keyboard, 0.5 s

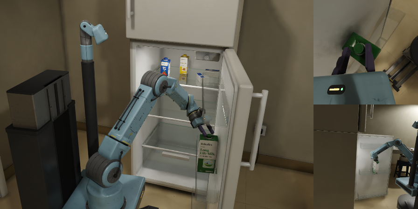R 259 691 1270, 46 59 -67, -82 0 -57, 38. Base. Camera 1401, 1 39 92, 100 -3 0

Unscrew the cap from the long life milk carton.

> d6 f3 s2 x38
